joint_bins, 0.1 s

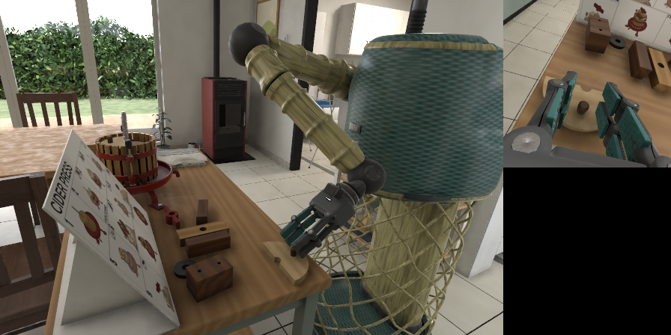R joints 106 -14 60 120 42 89 137, 516 286 857, 81 15 -57, 18 -98 0, 38. Torso joints 616. Camera 784 795 1239, -27 -90 -35, -96 27 4

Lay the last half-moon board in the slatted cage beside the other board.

127 128 128 128 128 129 127 87 128
